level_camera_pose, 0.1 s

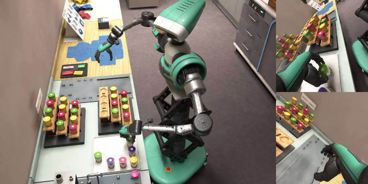R -254 1045 1641, 0 100 0, -98 0 -21, 69, tips 15 4 124, 21 89 126, 4 89 125, -13 89 122, -28 89 109. L -76 1239 1089, 1 100 0, 58 0 -81, 38, tips 15 -20 125, 24 -72 125, 6 -73 125, -10 -40 63, -21 -40 56. Base. Camera 1297, -1 63 78, 100 2 0
R436761660500600500402500479069t500500500i500500500m500500500r500500500l500500500 L481810522501600500558500419038t500500500i500500500m500500500r500500500l500500500 B500500500

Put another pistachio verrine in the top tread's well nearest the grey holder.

R436761660500600500402500479070l500502500 L481802523501600500559500419023t501488497i499507498m500507498r500500498l501499498
